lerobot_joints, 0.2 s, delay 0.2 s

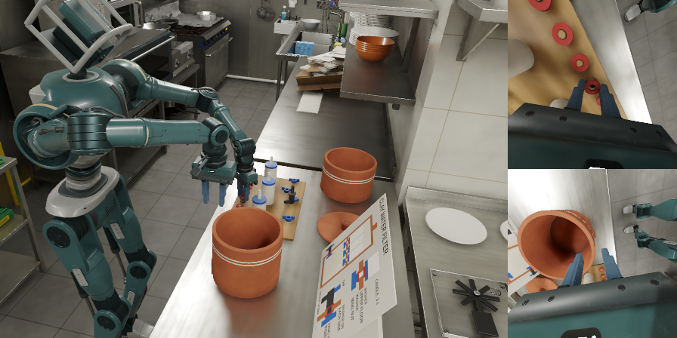R joints 120 34 -122 94 -66 76 141, 489 -181 262, -1 0 -100, -100 3 1, 34. L joints 70 34 -91 82 -105 77 -84, 502 179 40, -1 2 -100, -72 69 2, 28. Torso joints 490. Base. Camera 741 -1080 919, -14 85 -51, 98 18 4
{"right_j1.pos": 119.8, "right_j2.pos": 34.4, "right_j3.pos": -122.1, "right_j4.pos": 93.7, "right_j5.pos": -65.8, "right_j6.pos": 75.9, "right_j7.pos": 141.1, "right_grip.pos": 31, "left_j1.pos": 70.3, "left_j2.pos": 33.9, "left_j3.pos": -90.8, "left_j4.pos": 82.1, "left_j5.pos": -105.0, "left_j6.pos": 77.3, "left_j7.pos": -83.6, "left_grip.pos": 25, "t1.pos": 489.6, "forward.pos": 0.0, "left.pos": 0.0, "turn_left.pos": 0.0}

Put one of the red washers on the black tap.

{"right_j1.pos": 119.8, "right_j2.pos": 34.4, "right_j3.pos": -122.1, "right_j4.pos": 93.7, "right_j5.pos": -65.8, "right_j6.pos": 75.9, "right_j7.pos": 141.2, "right_grip.pos": 31, "left_j1.pos": 77.3, "left_j2.pos": 36.9, "left_j3.pos": -85.4, "left_j4.pos": 88.8, "left_j5.pos": -99.9, "left_j6.pos": 87.7, "left_j7.pos": -59.4, "left_grip.pos": 1, "t1.pos": 489.6, "forward.pos": 0.0, "left.pos": 0.0, "turn_left.pos": 0.0}
